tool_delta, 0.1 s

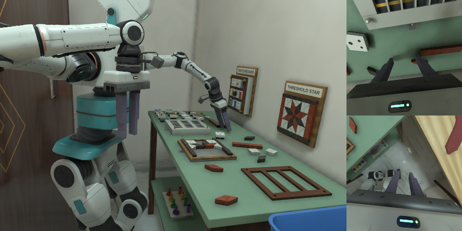R -114 211 622, 0 100 0, -52 0 -85, 33. L 314 367 1265, 40 91 10, -24 0 97, 79. Base. Camera 392, 1 25 97, 100 -6 0

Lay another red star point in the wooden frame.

R500500500 L493500484500500500500 B500500500
